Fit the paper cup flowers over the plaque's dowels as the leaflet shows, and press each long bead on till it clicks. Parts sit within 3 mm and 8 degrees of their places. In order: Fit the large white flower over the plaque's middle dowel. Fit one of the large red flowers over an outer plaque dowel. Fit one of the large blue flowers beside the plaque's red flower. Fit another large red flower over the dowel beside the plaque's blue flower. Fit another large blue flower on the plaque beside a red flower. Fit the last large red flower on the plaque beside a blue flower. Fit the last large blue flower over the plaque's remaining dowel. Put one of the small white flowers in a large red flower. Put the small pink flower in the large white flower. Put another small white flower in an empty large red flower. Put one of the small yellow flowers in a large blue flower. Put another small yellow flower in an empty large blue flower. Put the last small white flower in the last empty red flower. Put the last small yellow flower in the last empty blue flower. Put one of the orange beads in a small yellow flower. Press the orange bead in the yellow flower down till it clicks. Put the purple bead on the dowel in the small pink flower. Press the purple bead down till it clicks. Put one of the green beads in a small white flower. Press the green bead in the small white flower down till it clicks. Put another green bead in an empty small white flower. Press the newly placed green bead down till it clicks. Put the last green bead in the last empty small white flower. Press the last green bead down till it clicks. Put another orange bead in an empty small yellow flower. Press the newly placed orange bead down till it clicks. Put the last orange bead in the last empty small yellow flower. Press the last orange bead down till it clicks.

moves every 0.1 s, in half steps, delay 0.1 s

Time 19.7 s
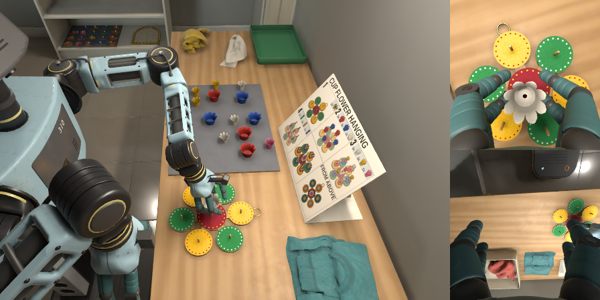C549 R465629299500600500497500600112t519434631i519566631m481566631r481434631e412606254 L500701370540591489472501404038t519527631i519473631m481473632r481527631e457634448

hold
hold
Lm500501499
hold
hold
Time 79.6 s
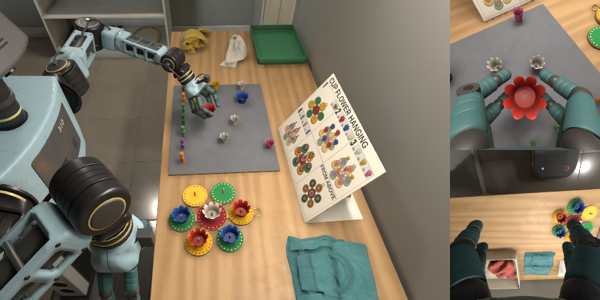C549 R465629299500600500497500600112t519434631i519566631m481566631r481434631e413606254 L491690459557576470453501412037t519527631i519473631m481472632r481528631e389637500

L482502357498532499500
L481504358498532499500
L481506358498532499500
Re500500500 L481508358498532499500e591482484
L481512358499532502500
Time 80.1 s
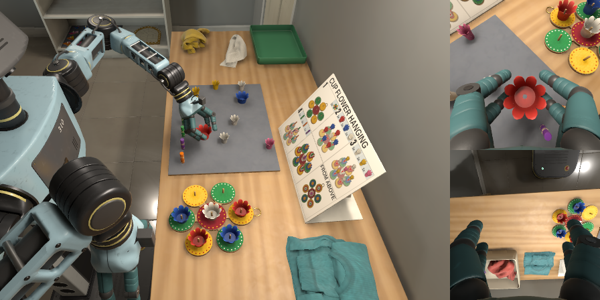C549 R465629299500600500497500600112t519434631i519566631m481566631r481434631e412606254 L488691430549576459435501424037t519527631i519473631m481472632r481528631e403635499

L481514358499530502500
L481518361500530500500
L483522362498530499500
L482524370498530499500e605492447
L482528382498526499500
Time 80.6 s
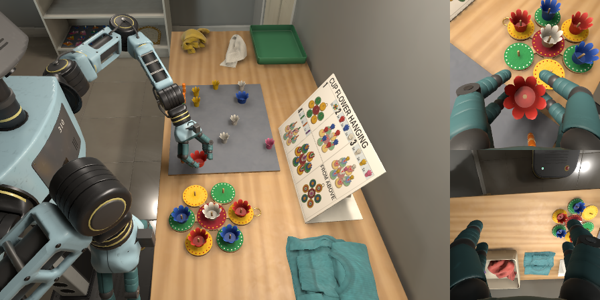C549 R465629299500600500497500600112t519434631i519566631m481566631r481434631e412606254 L485694402540577450421501439037t519527631i519473631m481472632r481528631e425633491

L485534405498522499500
L490536431498516499500
L493526459
hold
hold
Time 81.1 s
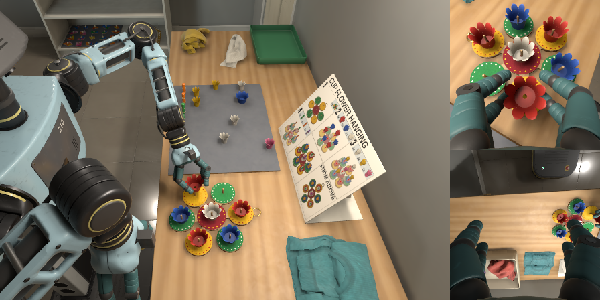C549 R465629299500600500497500600112t519434631i519566631m481566631r481434631e412606253 L483700387533576445414501449037t519527631i519473631m481472632r481528631e435634484

hold
L497500500
hold
L497502500
L499508502
L498514503
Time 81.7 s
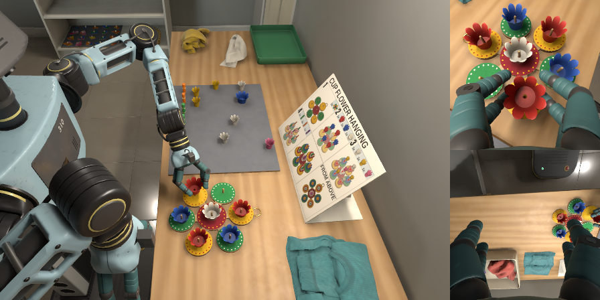C549 R465629299500600500497500600112t519434631i519566631m481566631r481434631e412606253 L483701386533576444414501449037t519527631i519473631m481472632r481528631e436634483

L498518503
L499520502
L499526502
L499530502
L497530500
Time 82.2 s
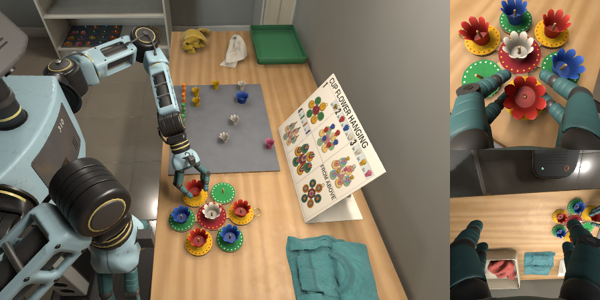C549 R465629299500600500497500600112t519434631i519566631m481566631r481434631e412606253 L483705386533576444414500449037t519527631i519473631m481472632r481528631e436636483

L497526500
L497518500
hold
hold
hold
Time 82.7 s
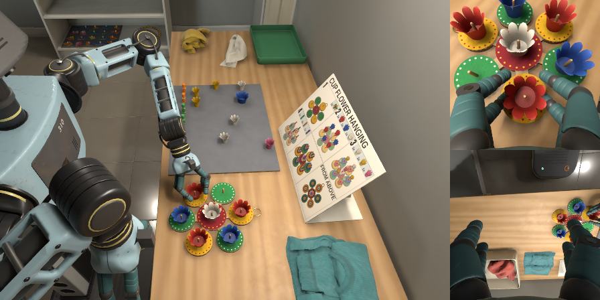C549 R465629299500600500497500600112t519434631i519566631m481566631r481434631e412606253 L483709386533576444414501449037t519527631i519473631m481472632r481528631e436639482

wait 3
L498500503
hold
hold
L499498502
hold
hold
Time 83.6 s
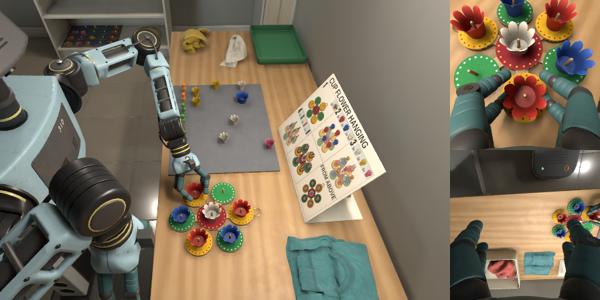C549 R465629299500600500497500600112t519434631i519566631m481566631r481434631e412606253 L483709386533576444414501449037t519527631i519473631m481472632r481528631e436639482

hold
hold
Lt500512500i500488500m500489500r500511500
Lt500514500i500486500m500487500r500513500
L497498500
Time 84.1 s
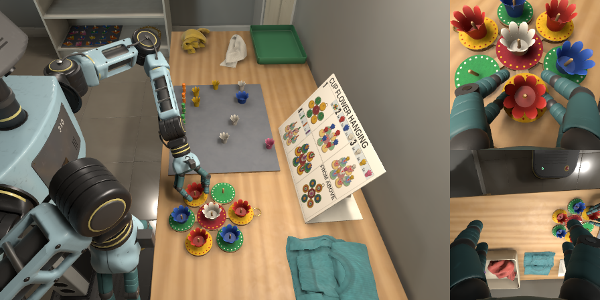C549 R465629299500600500497500600112t519434631i519566631m481566631r481434631e412606253 L483709386533576444414501449048t519533631i519468631m481468632r481532632e436639482

hold
hold
Li500498500
L499494502
L499484502
L499470502
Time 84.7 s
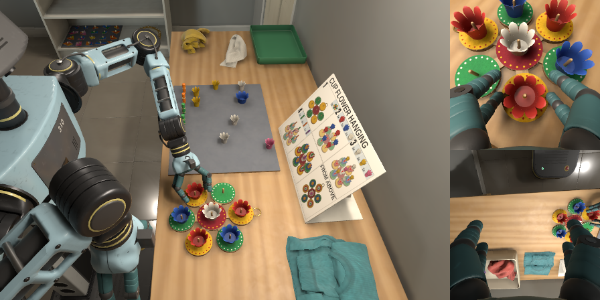C549 R465629299500600500497500600112t519434631i519566631m481566631r481434631e412606253 L483709386533576444414501449065t519541631i519459631m481460632r481540631e436639482

L498454499e499472504
L503444510500498500500e489466507
L508438529500492500500
L520440559500486500500
L529446586500478500500
